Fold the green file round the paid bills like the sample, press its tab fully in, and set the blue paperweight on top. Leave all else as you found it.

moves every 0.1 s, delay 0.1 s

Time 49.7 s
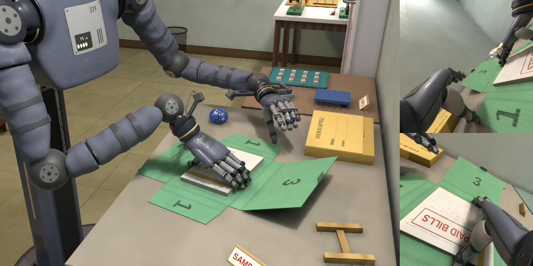C527 R512657501513598516584497446096t515464606i522630607m504631608r487631604l470624585e415635473 L555643533521571432490571570096t513513623i521394624m504394625r488393622l472398604e481624626

L498502495t504499500
Rm498485508 L499502496t505498501
L499501496t507497501
Rt498503502 Lt508496502
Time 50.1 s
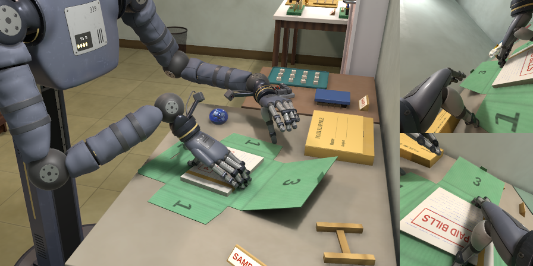C527 R512657501513598516584497446096t515464606i522630607m504631608r487631604l470624585e415635473 L554643532521571433490570571096t510515621i521394624m504394625r488393622l472398603e481624626

L500500497t509495502
Rm498485507 L500499498t510494503
L499498498t511493503
L499496497t511492503
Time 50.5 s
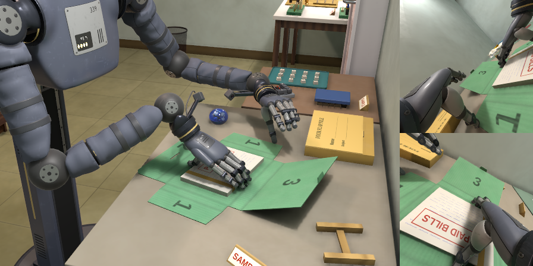C527 R512657501514598516584497446096t515464606i522630607m504631608r487631604l470624585e415635473 L555642532521571433490570571096t511515621i521394624m504394625r488393622l472398603e481624627

L499495497t512492503
L498492496499500502500t512491503
Rt499503502 L497489493499500503500t513491503
L496486490499500505500t513490503
